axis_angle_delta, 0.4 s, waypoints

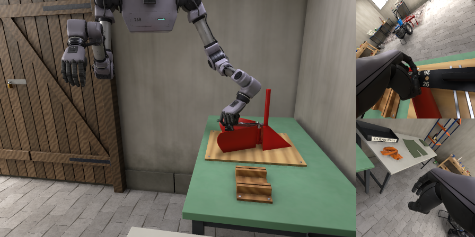R 474 -290 395, 0 0 -100, 100 0 0, 27, tips 15 26 125, 22 68 126, 5 68 125, -13 68 121, -33 69 109. L 358 344 127, 0 0 -100, -19 98 0, 4, tips 16 -32 108, 22 -58 110, 5 -45 63, -12 -43 55, -28 -40 51. Base. Camera 1425 -64 516, -95 14 -29, 15 99 -3

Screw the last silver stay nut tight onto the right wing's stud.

right position: 0.0 0.0 0.0; gripper: 2.7; thumb: 0.0 0.0 0.0; index: 0.0 0.1 0.0; middle: 0.0 0.0 0.0; ring: 0.0 0.0 0.0; little: 0.0 0.0 0.0
left position: 0.0 -0.1 -0.1; rotation: -0.01 0.03 -1.00 14.4; gripper: 0.0; thumb: 0.3 -2.1 -1.1; index: -0.2 2.0 -1.5; middle: 0.0 0.0 0.0; ring: 0.0 0.0 0.0; little: 0.0 0.0 0.0
base: 0.0 0.0 0.0
